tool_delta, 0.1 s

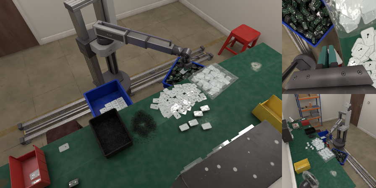R 351 1081 1015, 19 98 8, 39 0 -92, 5. Base. Camera 1917, -2 82 58, 100 3 0

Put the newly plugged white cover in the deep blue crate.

R500500500500500500496 B497496501
